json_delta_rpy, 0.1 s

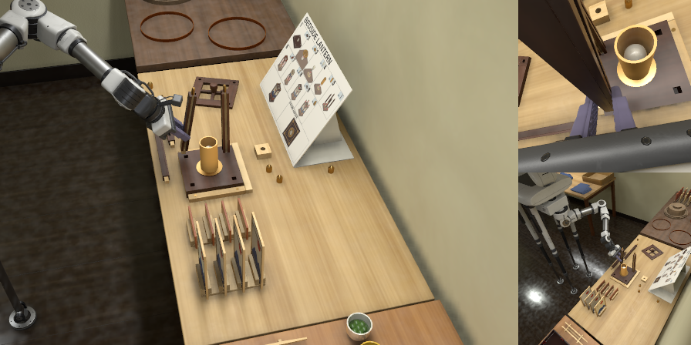R 770 87 127, 60 11 -79, -1 -99 -14, 19. Base. Camera 638 -1245 1275, 18 69 -70, 97 -24 2

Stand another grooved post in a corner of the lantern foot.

{"arm": {"position": {"x": -1.0, "y": -0.3, "z": -2.7}, "grip": 0.10}}
